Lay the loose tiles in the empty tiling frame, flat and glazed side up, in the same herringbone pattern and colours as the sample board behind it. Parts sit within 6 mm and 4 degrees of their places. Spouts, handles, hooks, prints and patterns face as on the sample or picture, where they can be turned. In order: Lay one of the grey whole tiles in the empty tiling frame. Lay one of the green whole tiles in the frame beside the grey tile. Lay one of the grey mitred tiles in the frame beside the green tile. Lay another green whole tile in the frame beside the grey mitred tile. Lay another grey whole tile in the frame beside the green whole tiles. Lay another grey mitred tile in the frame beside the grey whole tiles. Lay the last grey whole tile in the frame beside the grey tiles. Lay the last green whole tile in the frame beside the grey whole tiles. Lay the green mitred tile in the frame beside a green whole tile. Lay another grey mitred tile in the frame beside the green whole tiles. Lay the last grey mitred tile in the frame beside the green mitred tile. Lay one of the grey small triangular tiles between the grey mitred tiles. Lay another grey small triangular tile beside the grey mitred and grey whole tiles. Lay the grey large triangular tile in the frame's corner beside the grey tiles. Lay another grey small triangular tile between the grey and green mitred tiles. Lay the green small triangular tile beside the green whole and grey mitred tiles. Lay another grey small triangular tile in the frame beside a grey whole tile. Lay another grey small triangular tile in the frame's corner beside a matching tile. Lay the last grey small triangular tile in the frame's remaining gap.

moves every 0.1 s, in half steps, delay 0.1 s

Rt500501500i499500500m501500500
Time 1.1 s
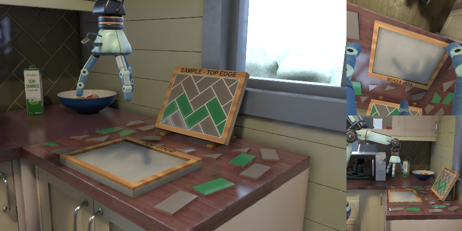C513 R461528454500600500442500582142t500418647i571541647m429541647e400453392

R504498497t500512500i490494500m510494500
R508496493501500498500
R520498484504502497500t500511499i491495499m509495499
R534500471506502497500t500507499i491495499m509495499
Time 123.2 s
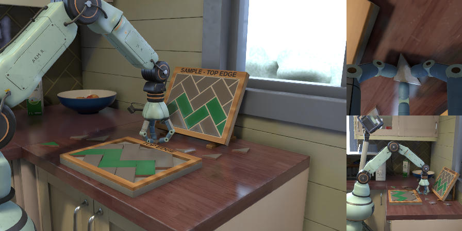C513 R482584529500600500567500574025t500479632i518510632m482510632e435474474

R493454471500532500500m504498498
R490452453499552502500
R485458437499568502500
R483470424500574500500t500503499
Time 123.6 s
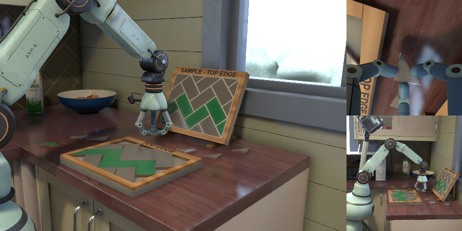C513 R481575522499600500585501552025t500479632i518510632m482510632e431468468

R482484417498576499500
R481496419497572501500
R483504428499564502500
R487508445500550500500m505497497
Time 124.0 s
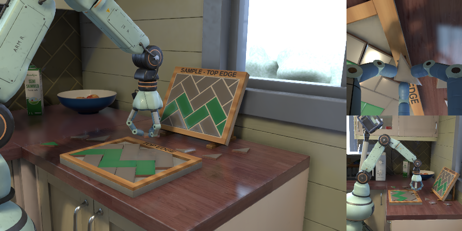C513 R477572504499600500600501500025t500479632i518510632m482510633e424460458

R494512467498530499500
R497512485497516501500
Rt500502499m504498498
R500502500
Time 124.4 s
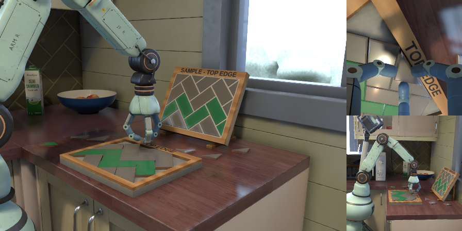C513 R476574498499600500598501479025t500479632i518510632m482509632e422458455

hold
hold
R498504499506498501500
R499510497510498503500
R500514496508498502500
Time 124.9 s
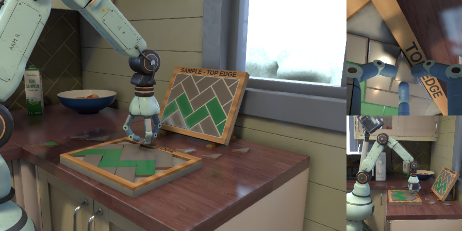C513 R476575498498600502598502480025t500479633i518510632m482509632e423458454

R499516497
R500516500m504498497
R500514500
R500508500
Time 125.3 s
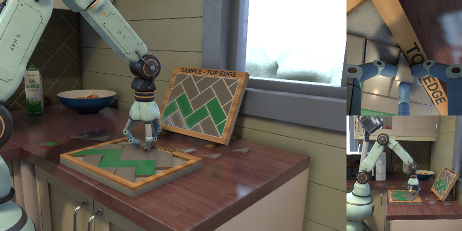C513 R476578497498600504598503480025t500479633i518510632m482509632e424458455

R500504500
hold
hold
Ri496498498m503499499
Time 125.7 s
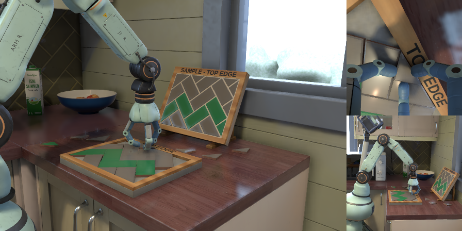C513 R476579497498600504598503480025t500479633i518510633m483509632e424459455

R500496500t500501500i499499500m501500500
R500492500t500499500i501501500m499501500
R500490500t500496500i503502500m497502500
R496484503500502500500t500494500i505503500m495503500
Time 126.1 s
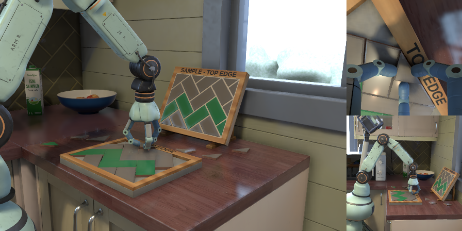C513 R476578497498600504598503480026t500478633i518510633m482510632e424458455

R488478509500506500500t500489501i510506501m490506502
R468478528500514500500
R448484549498524499500
R429492566498534499500
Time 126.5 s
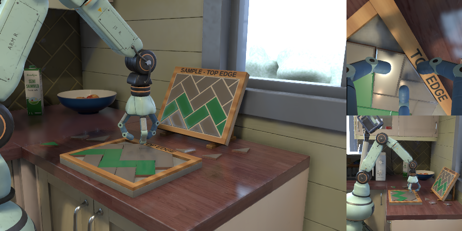C513 R471574501498600504596503473046t500468634i527515634m474515633e421457454

R417498575497538501500
R413500577497540501500m499501500
R414500580497540501500
R414500580497542501500
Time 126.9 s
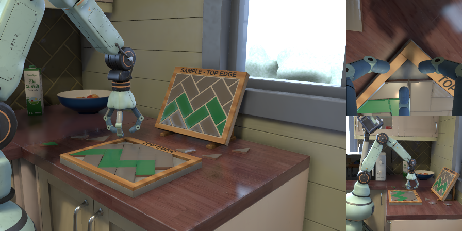C513 R453573517500600502585501447050t500467634i529516634m472516634e416456457

R417504575499540502500
R425514568499536502500
R438526557499532502500
R463528534499520502500
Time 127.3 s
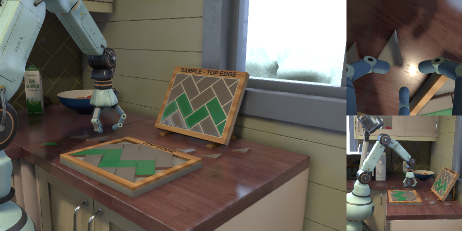C513 R436575532500600499567499426050t500467634i529516634m471516634e413459465

R482524515501510503500
R495514504
hold
hold
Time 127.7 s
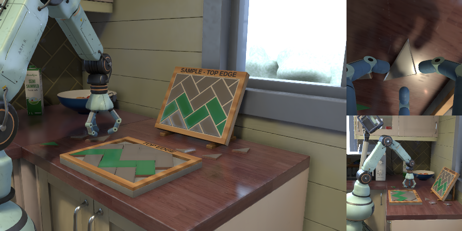C513 R432579536499600499561500421050t500467634i529516634m471516634e413462471

hold
R500508500
R500516500501498498500
R498522499
R498522499
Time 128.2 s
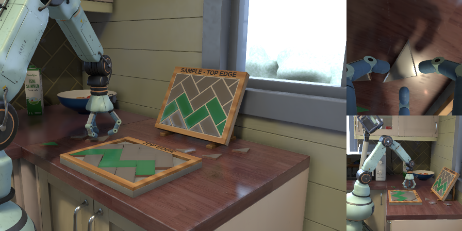C513 R432581536500600500562500421050t500467634i529516634m471516634e413462471

R500518500
R500512500
R500506500
hold
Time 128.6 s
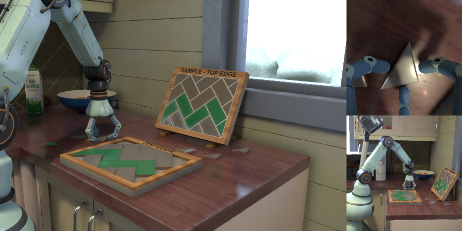C513 R432585536500600500562500422050t500467634i529516634m471516634e414463473

hold
Rt500505499i496498499m504498499
hold
Ri496498499m504498499
Ri495497499m505497499
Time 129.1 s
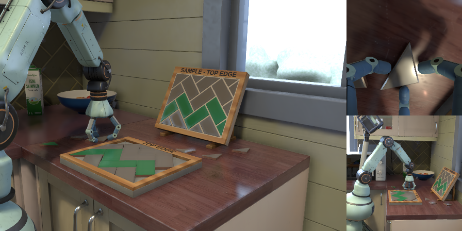C513 R432585536500600500562500422044t500470633i526515633m474515633e414464473

Ri495497500m505497500
Rt500502500
Rt500506500i500501500m499500500
Rt500502499i498499498m502499498
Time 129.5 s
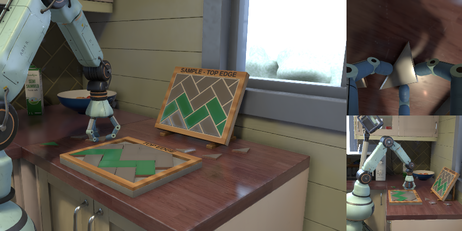C513 R432585536500600500562500422037t500472633i523513633m478513633e414463473

Rt500503498i495497497m505497497
R500502500i494495497m507496497
R500500500i494496497
R501488498t500503499m506497497
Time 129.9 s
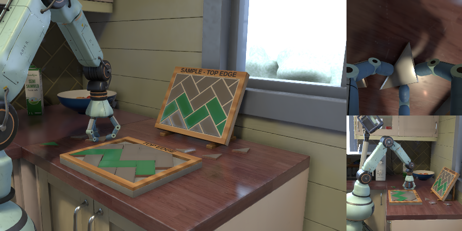C513 R432585536500600500562500422037t500473632i523513633m477513633e414463473

R504474497500496500500
R508468493500478500500
R511468488500456500500
R516470484500438500500
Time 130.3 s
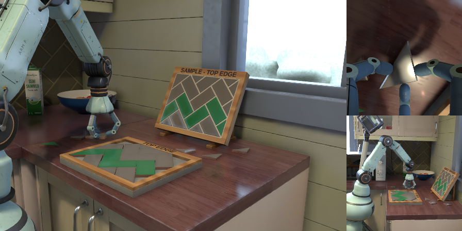C513 R433581535500600500567500426036t500472633i522513633m479513632e413462470

R520470481500428500500
R523476479500424500500
R527480476498420499500
R528484474498420499500
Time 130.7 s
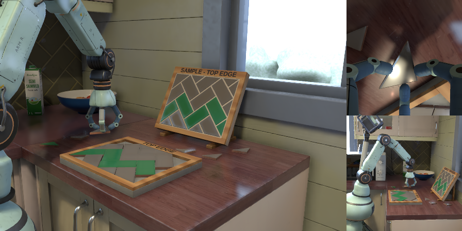C513 R437575531500600501595500468036t500472633i522513633m479513632e413459465

R528488474500422500500t500505497m503496498
R529492473500422500500
R529496473498422499500
R529498473498422499500
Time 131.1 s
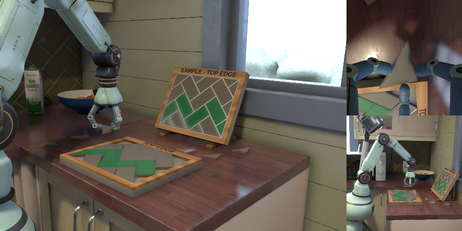C513 R443572525500600500597500526036t500472633i521513632m478513632e413457461

R529500473500420500500i497496498
R532500472500420500500
R529500473498422499500
R529500473497422501500
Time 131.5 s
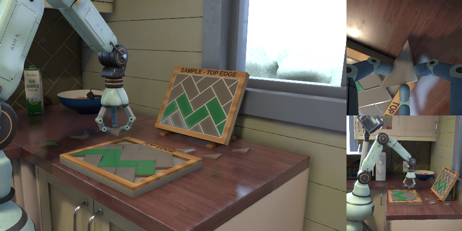C513 R450572520500600500566500575036t500471633i521513633m479513632e415457459

R529500473499424502500
R525504475500430500500
R521508479500440500500
R514512487498458499500
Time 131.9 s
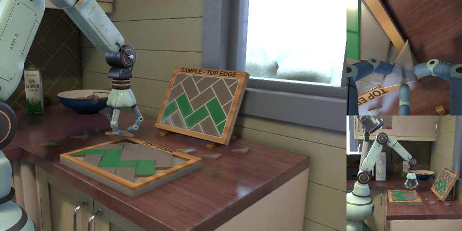C513 R456572514499600500516500599036t500471633i521513633m479513632e416456457

R508512493498476499500
hold
hold
R500500500501500498500
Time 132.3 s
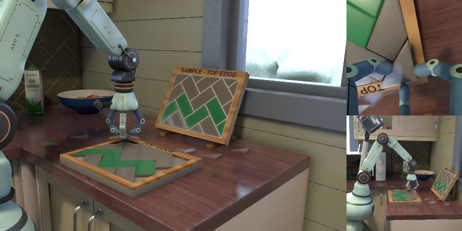C513 R458574512499600499495501600036t500471633i521513633m479513632e417457458

hold
hold
R499504502504500500500
R499510502507500499500
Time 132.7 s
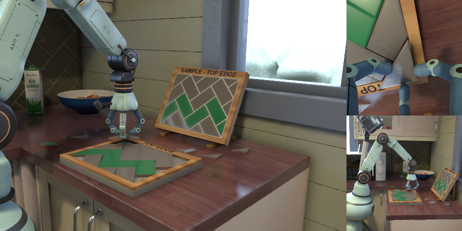C513 R458574512500600499494501600036t500471633i521513633m479513632e417457457

R498512499505500498500
R500514500503500499500
R500514500
R500514500
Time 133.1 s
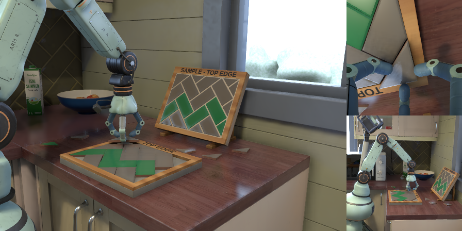C513 R458577512500600503494497600036t500471633i521513633m479513632e417457457

R500510500
hold
Ri497496498m502496499
hold
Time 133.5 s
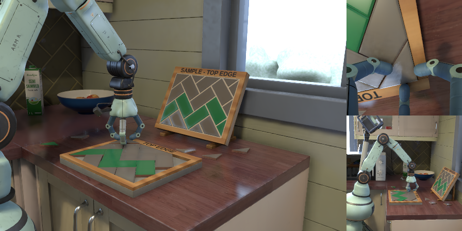C513 R458579512500600503494497600037t500471633i522513633m478513632e418458458

hold
Rt500503499i499498499m501498499
R500496500t500499500i499500500m501501500
R500492500t500498500i502501500m499502500
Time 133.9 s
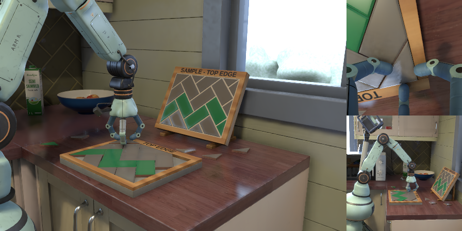C513 R458579512500600503494497600037t500472633i522513633m478512633e418458458

R500488500t500495500i504502500m497503500
R497482501t500495501i507504501m494504501
R493470505t500497501m494503501
R476454519500506500500
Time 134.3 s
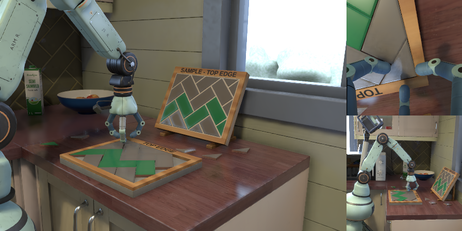C513 R458576512500600503494497600044t500467633i525515633m476515633e417457457

R454442534500514500500
R427452553500520500500t500501500
R407472567499524502500
R398490576499526502500
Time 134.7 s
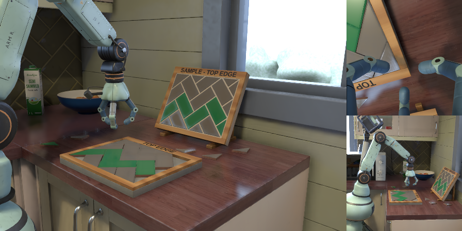C513 R448566519501600503503497600050t500467634i528517634m472517634e411454454

R398498576499526502500
R398500576499526502500
R395502577498526503500
R394502578498524503500
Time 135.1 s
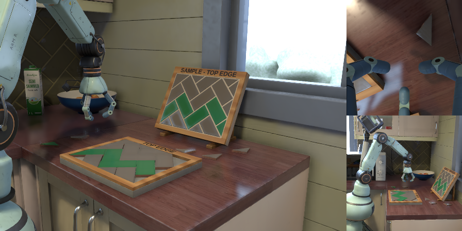C513 R426564535502600501523498597050t500467634i528517634m472517634e408456461

R393502580501526503500
R397502578501526503500
R398500576501524503500
R406502569501522503500
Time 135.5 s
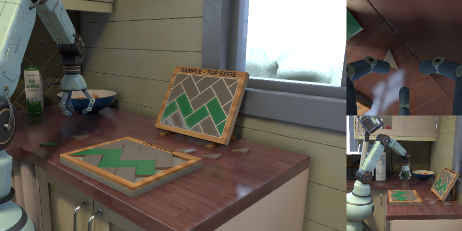C513 R403564551501600500541500591050t500467634i528517634m472517634e403461473

R418502560501520503500
R444502542499514502500
R465500526499508502500
R484500512501504503500
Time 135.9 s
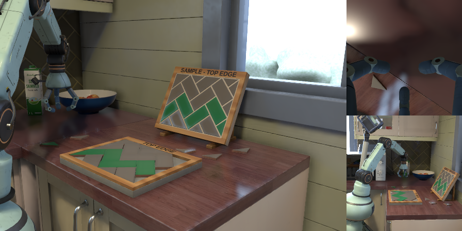C513 R386564563500600499554501584050t500467634i528517634m472517634e396468484

hold
hold
hold
hold
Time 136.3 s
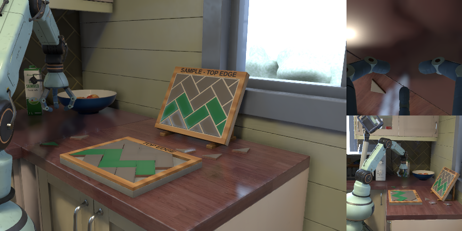C513 R383564565499600499555501583050t500467634i528517634m472517634e395468485

B500498500
B500494500
B500488500
B501481500
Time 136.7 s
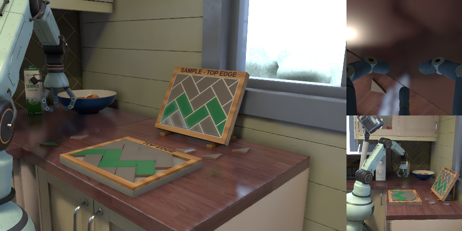C513 R385564564499600499555501583050t500467634i528517634m472517634e396468484

B501475500
B501471500
B500468499
B500466499
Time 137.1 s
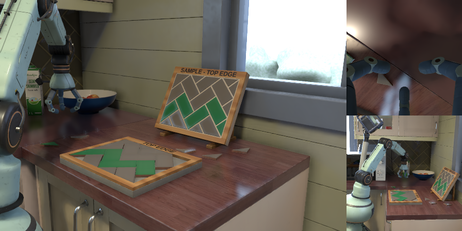C513 R393564557499600499555501583050t500467634i528517634m472517634e404468478

B501465500
B501466500
B501468500
B501471500
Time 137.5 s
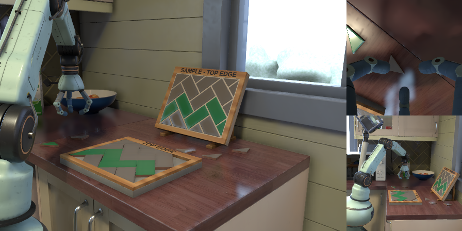C513 R405564547499600499555501583050t500467634i528517634m472517634e415468468

B501476500
B500481500
B500487500
B500494500
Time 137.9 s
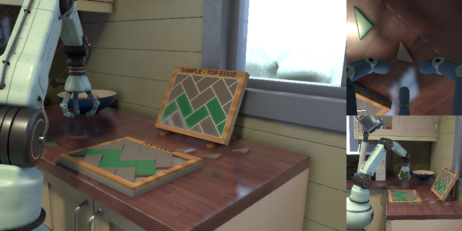C513 R412564540499600499555501583050t500467634i528517634m472517634e423468461

hold
hold
hold
hold
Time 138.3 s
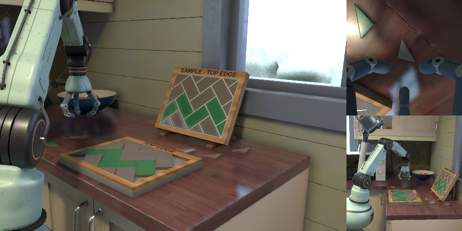C513 R412564540499600499555501583050t500467634i528517634m472517634e424468460

hold
hold
R499508502t500501499i498498499m502499499
R499520502t500505499i496497499m504497499
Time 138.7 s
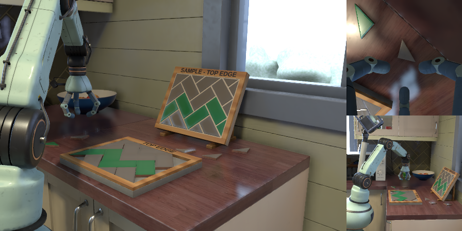C513 R412564540499600499555501583050t500467634i528517634m472517634e424468460

R499548502
R500572500i496498500
R500564500501500498500t500501500m503499500
R500542500t500502500i498499500
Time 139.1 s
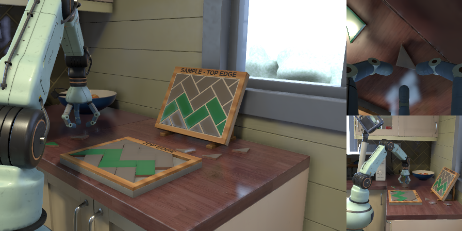C513 R412576540499600499555501583040t500472633i524514633m475514633e424471463

R500520500
Rt500501500
hold
hold
hold
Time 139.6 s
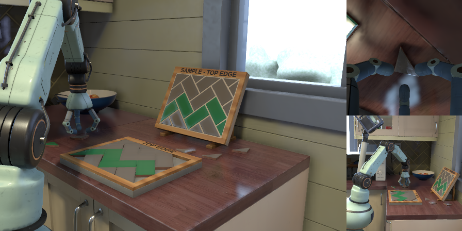C513 R412580540500600500555500583037t500473633i523513633m477514633e424473465

R498506499
R497514496
R497520496
R498522499
R500518500
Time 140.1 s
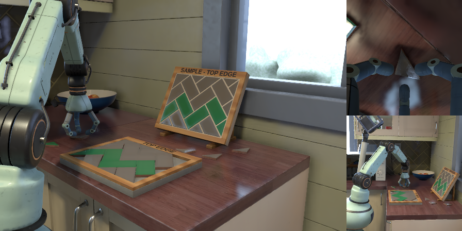C513 R412582540500600500555500583037t500473633i523513633m477514633e424474466

R500512500
R500506500
hold
hold
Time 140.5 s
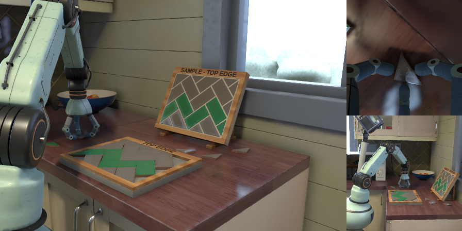C513 R412585540500600500555500583037t500473633i523513633m477514633e424475467

Rt500505500i495497500m504497500
hold
Rm505497500
Rt500503500i495497500m505497500
Rt500503500i495497500m505497500
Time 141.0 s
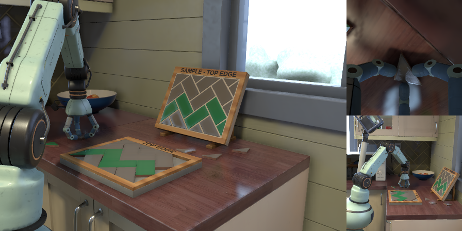C513 R412585540500600500555500583028t500478633i519511633m481511633e424475467

Rt500503500m505497500
Rt500500499i498499498m503499498
Rt500502497i495497496m506497495
R498500499
